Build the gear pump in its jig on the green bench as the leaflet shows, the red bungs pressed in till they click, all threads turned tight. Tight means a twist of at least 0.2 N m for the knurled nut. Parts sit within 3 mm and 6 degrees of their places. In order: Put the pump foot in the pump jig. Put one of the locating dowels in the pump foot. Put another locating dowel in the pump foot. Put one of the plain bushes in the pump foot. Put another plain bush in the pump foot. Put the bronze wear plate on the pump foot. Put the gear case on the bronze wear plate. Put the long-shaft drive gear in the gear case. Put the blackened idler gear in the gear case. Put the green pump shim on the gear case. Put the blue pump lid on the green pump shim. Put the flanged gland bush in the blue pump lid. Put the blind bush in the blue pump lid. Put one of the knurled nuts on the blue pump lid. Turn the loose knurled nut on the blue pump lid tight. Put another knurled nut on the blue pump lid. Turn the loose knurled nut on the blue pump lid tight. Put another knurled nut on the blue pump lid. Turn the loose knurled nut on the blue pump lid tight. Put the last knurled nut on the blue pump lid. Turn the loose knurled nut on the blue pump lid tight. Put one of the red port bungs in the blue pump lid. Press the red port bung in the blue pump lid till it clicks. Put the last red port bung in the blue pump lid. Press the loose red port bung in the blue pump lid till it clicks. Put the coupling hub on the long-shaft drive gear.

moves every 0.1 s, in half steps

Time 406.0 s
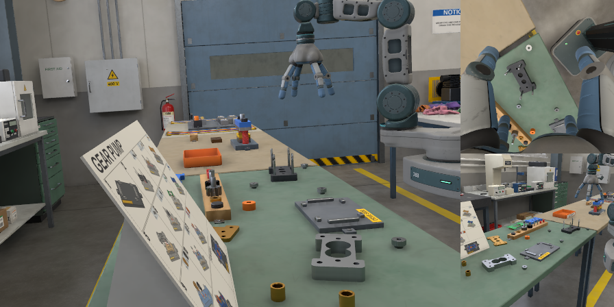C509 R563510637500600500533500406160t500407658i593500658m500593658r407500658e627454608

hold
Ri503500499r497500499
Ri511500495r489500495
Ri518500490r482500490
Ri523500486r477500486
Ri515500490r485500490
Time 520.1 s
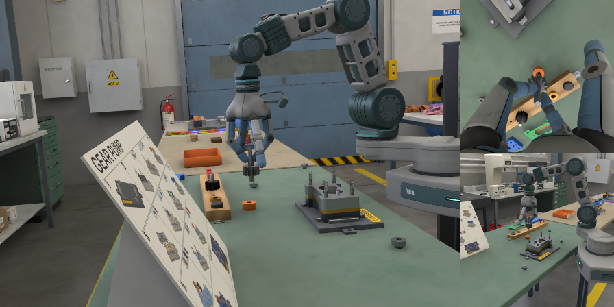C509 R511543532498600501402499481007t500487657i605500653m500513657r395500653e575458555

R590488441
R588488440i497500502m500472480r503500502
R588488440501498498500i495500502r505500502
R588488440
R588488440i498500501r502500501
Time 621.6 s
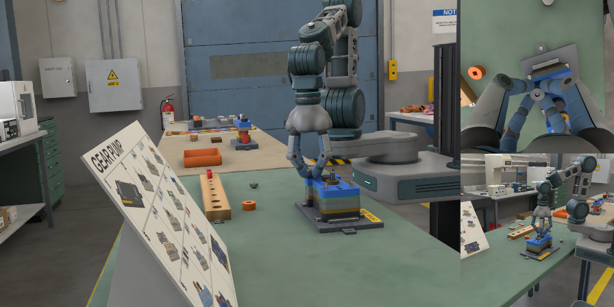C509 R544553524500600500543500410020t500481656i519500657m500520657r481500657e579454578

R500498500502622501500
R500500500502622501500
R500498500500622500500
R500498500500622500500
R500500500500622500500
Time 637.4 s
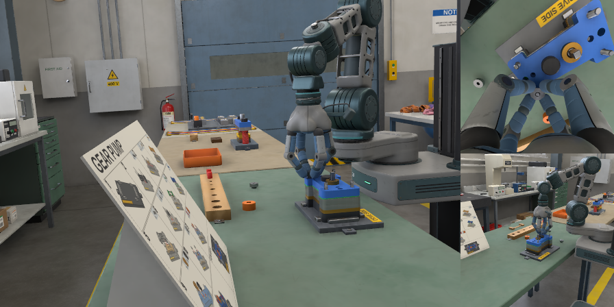C509 R544553524500600500403500476017t500483656i518500657m500519657r482500657e589456571

R498498499500554500500
R498498499500554500500
R498498499500554500500t500536472r552501446
R498498499500554500500
R498498499500556500500
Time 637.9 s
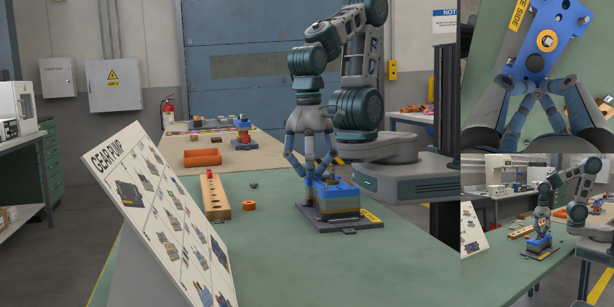C509 R544553524500600500403500524017t500483656i518500657m500519657r482500657e592456568

R498498499500554500500
R497498501500542500500
R497498501500528500500
R497498501500522500500
R497498501500520500500
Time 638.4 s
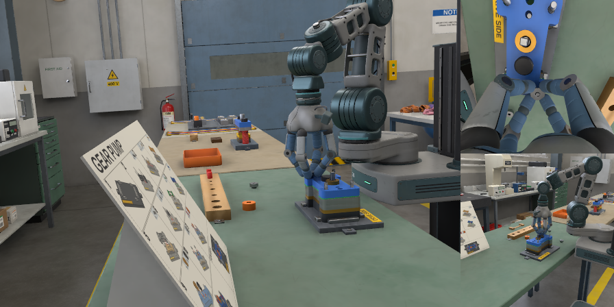C509 R544553524500600500416500554017t500482656i518500657m500519657r482500657e594456565

R497498501500520500500
R497498501500520500500
R497498501500522500500
R500500500500494500500
hold
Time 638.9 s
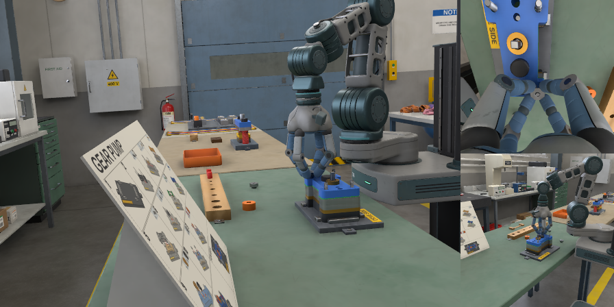C509 R544553524500600501421499561017t500483656i518500657m500519657r482500657e594456565

hold
Rt500536473i448501447r552501446
hold
R499500502500504500500
R499500502500510500500
R500500500500510500500
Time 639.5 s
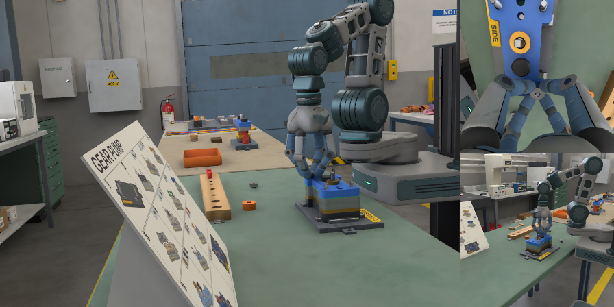C509 R544553524499600501421499561017t500483656i518500657m500519657r482500657e594456565

hold
R499500502500504500500
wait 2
Rt500520489i468501478m500467478r533501478
Rt500501500i499500500m500501500r499500500
Rt500498500i502500500m500502500r498500500
R500500500t500496500i504500500m500504500r496500500
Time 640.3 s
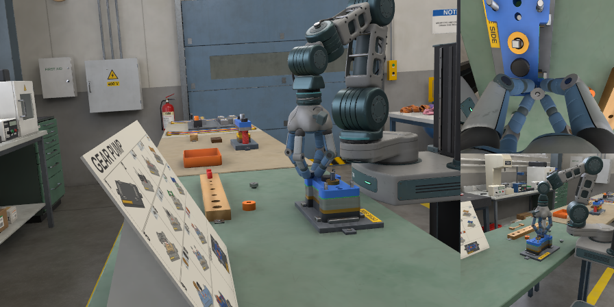C509 R544553524499600501422499563023t500480657i521500658m500522658r479500658e594456565

Rt500494499i506500499m500506499r494500499
Rt500493500i506500500m500506500r493500500
Rt500495501i504500500m500504500r495500500
R500500500t500498501
R500486500
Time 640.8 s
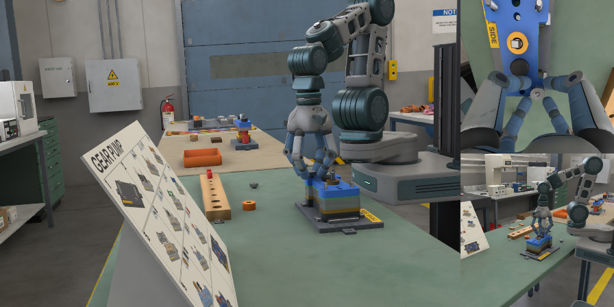C509 R544553524499600501422499563035t500473657i527500657m500527657r473500657e594456565

R500464500
R504450509498486499500t500499500i502500500m500501500r499500500
R507450523499462497500
R510464534501444498500
R514486536500436500500t500499500m500501500
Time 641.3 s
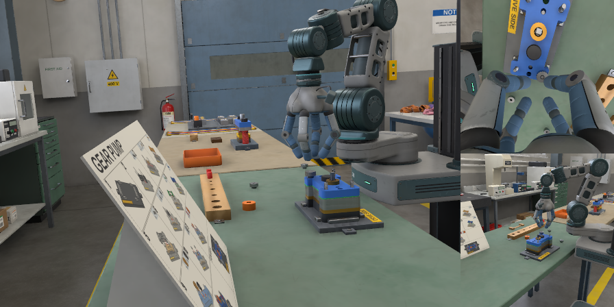C509 R546542529500600500407500538037t500472657i529500657m500528657r472500657e599458572

R515504537500432500500
R514514539501432498500
R512516535501442498500
R509512524500458500500e485506545
R506510517500470500500e456498563
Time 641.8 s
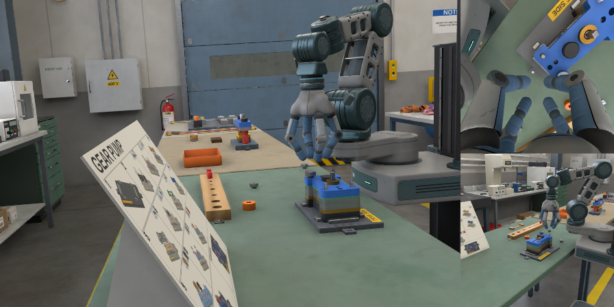C509 R549545537500600500401499488038t500471657i529500657m500529657r472500657e600461584

R504510516500474500500e445494563
R504510516500474500500e455494550
R510512518500464500500e457492549
R512520528500448500500e453488556
R513526538499438497500e457484554
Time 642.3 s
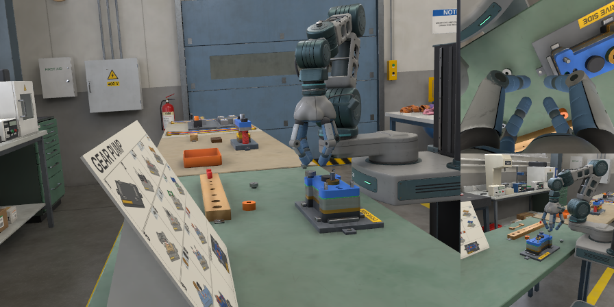C509 R551549543499600500412499453038t500471657i529500657m500529657r472500657e587459599

R514526539499434497500e469484545
R517526535500432500500e481488537
R515528537500432500500e488488532
R514528539500434500500e495490525
R514528539500434500500e501490522
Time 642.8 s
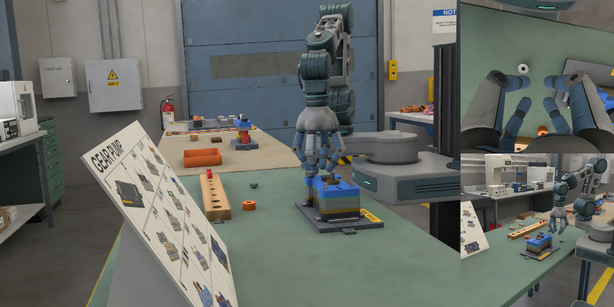C509 R555557553500600500455500411038t500471657i529500657m500529657r472500657e582456609

R515532537500432500500
R515534537499432497500
R513532533501442498500
R509528524500460500500
R505520515500476500500
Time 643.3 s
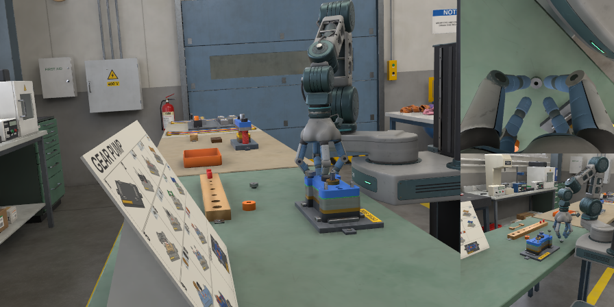C509 R558565561500600500503500400038t500471657i529500657m500529657r472500657e583454611

hold
hold
hold
R498512499500500500500
R497528498
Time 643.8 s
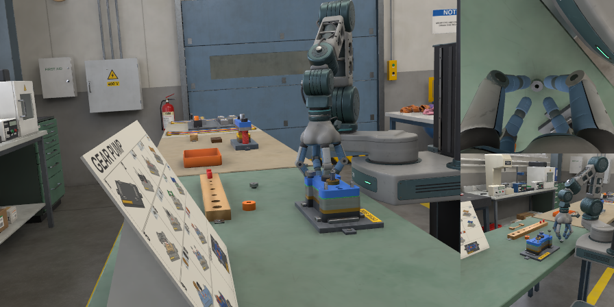C509 R558567561501600500505500400038t500471657i529500657m500529657r472500657e583454610

R498534499
R500532500e495506474
R500522500e501506482
R500512500
hold
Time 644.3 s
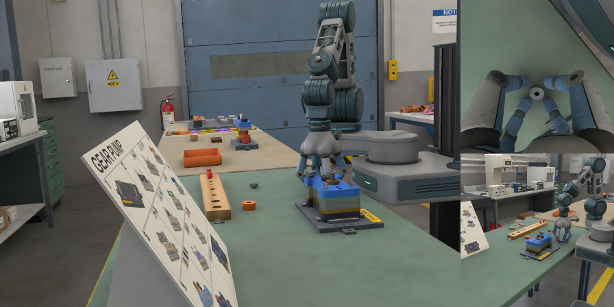C509 R558574561501600500505500400038t500471657i529500657m500529657r472500657e581455604

hold
hold
Rt500505500i496500500m500495500r505500500
hold
Ri496500500m500495500
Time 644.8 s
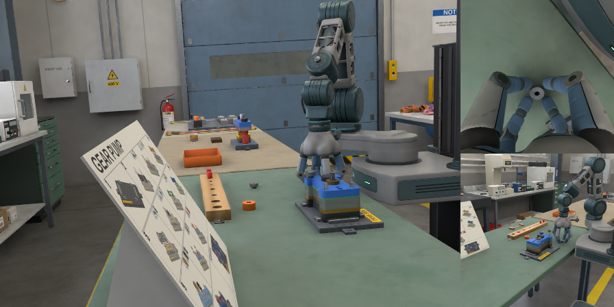C509 R558573561501600500505500400030t500476657i526500657m500525657r476500657e581455604

Rt500505500i495500500m500495500r505500500
Rt500505500m500495500r505500500
Rt500505500i496500500m500495500r505500500
Rt500502500i495500500m500495500r505500500
Ri499500500m500498500r501500500
Rt500505497i493500497m500492496r507500496
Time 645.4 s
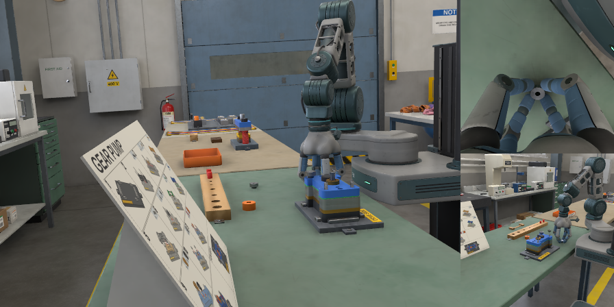C509 R558573561500600500505500400022t500479658i522500658m500521658r480500658e581455604

Rt500510495i486500493m500485492r514500492
Rt500513494i482500491m500481490r518500490
Ri483500491
hold
Rm500482490
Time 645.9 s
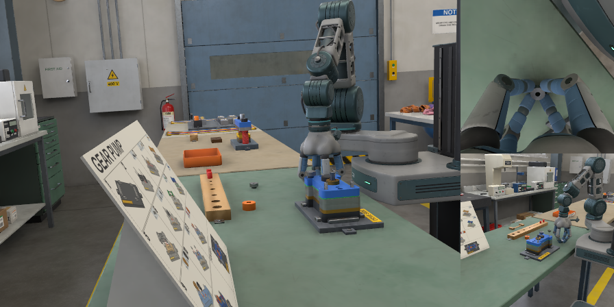C509 R558574561501600500505500400019t500481657i520500657m500520658r482500657e581455604

hold
hold
R503476495500494500500
R507452488500486500500
R517438471500468500500e523498528
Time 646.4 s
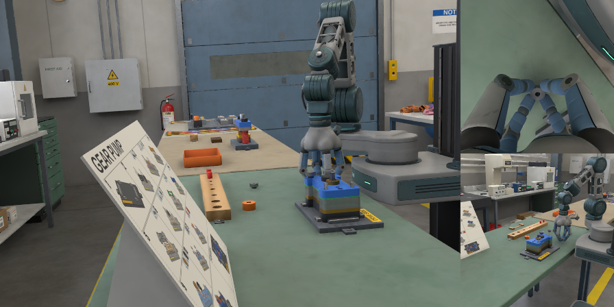C509 R559569560500600500510500400019t500481657i520500657m500519657r482500657e583455607

R528436452500450500500
R537446441500440500500
R537462436500436500500
R535474437498434499500
R533476436498434499500
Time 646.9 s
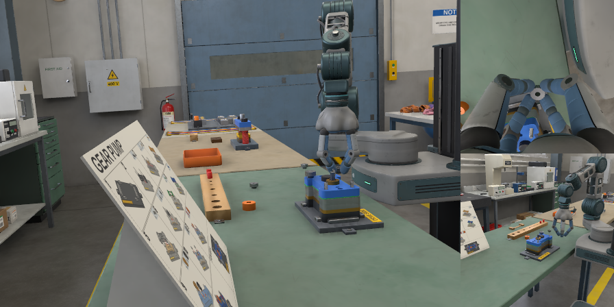C509 R567556545500600500559500419019t500481657i520500657m500519657r482500657e582455606

R528478433501434498500
R523480430501434498500
R515480427498434499500
R507478428498434499500
R498478429500434500500
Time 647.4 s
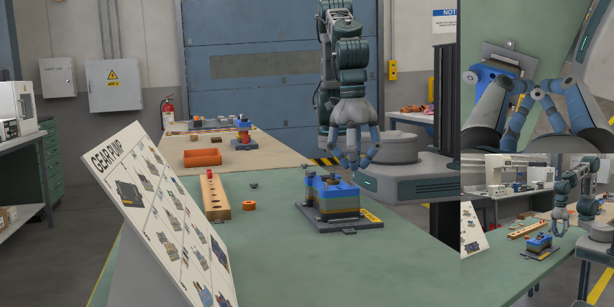C509 R572550527501600500595499468019t500481657i520500657m500519657r482500657e577455592

R489480428500434500500
R483480430498434499500
R478480431498434499500
R472484433497434501500
R469486433499434502500
